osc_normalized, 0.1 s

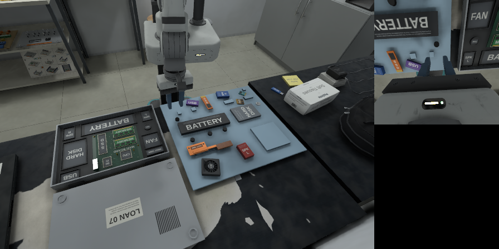R 448 -37 70, 0 0 -100, 18 -98 0, 32. Base. Camera 942 -93 536, -64 13 -76, 17 99 3

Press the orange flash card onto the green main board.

[-0.042, 0.135, -0.001, 0.000, 0.000, 0.000, 0.42, 0.000, 0.000, 0.000]
